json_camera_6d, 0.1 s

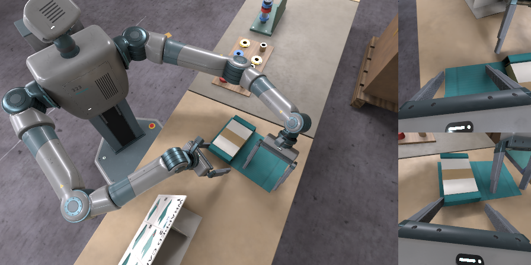R 74 104 1020, 60 5 80, 55 71 -45, 128. L 242 172 979, -38 80 47, -78 -55 29, 128. Base. Camera 1855, -4 -47 -88
{"right": {"position": [0.074, 0.104, 1.020], "rotation": [0.589, -0.706, -0.394, 0.547, 0.707, -0.449], "gripper": 0.128}, "left": {"position": [0.242, 0.172, 0.979], "rotation": [-0.488, 0.253, -0.836, -0.784, -0.549, 0.291], "gripper": 0.128}, "base": [0.000, 0.000, 0.000]}

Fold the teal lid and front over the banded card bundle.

{"right": {"position": [0.076, 0.110, 1.030], "rotation": [0.590, -0.714, -0.377, 0.541, 0.696, -0.472], "gripper": 0.128}, "left": {"position": [0.239, 0.169, 0.975], "rotation": [-0.483, 0.253, -0.838, -0.782, -0.555, 0.283], "gripper": 0.128}, "base": [0.000, 0.000, 0.000]}
